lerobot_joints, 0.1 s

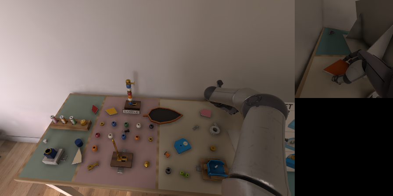R joints 105 57 24 61 78 69 -7, 427 -623 59, 28 -48 -83, -86 -51 1, 34, tips 12 6 105, 13 70 105, 5 37 54, -9 35 48. Torso joints 780. Base. Head -22 46. Camera 126 -33 654, 65 -26 -72, -37 -93 0
{"j1.pos": 105.0, "j2.pos": 57.5, "j3.pos": 23.6, "j4.pos": 61.1, "j5.pos": 77.7, "j6.pos": 69.4, "j7.pos": -7.2, "grip.pos": 43, "thumb_x.pos": 12.4, "thumb_y.pos": 6.5, "thumb_z.pos": 104.6, "index_x.pos": 12.6, "index_y.pos": 70.0, "index_z.pos": 105.4, "middle_x.pos": 5.2, "middle_y.pos": 37.1, "middle_z.pos": 54.1, "ring_x.pos": -8.6, "ring_y.pos": 35.3, "ring_z.pos": 48.0, "t1.pos": 780.1, "forward.pos": 0.0, "left.pos": 0.0, "turn_left.pos": 0.0, "pan.pos": -21.7, "tilt.pos": 45.7}

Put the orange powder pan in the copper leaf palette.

{"j1.pos": 119.7, "j2.pos": 60.1, "j3.pos": 18.8, "j4.pos": 81.0, "j5.pos": 67.4, "j6.pos": 73.8, "j7.pos": -3.2, "grip.pos": 24, "thumb_x.pos": 12.8, "thumb_y.pos": 17.2, "thumb_z.pos": 104.4, "index_x.pos": 12.9, "index_y.pos": 59.4, "index_z.pos": 105.2, "middle_x.pos": 5.2, "middle_y.pos": 37.1, "middle_z.pos": 53.2, "ring_x.pos": -8.6, "ring_y.pos": 35.3, "ring_z.pos": 47.9, "t1.pos": 780.0, "forward.pos": 0.1, "left.pos": 0.0, "turn_left.pos": 0.0, "pan.pos": -21.7, "tilt.pos": 45.7}
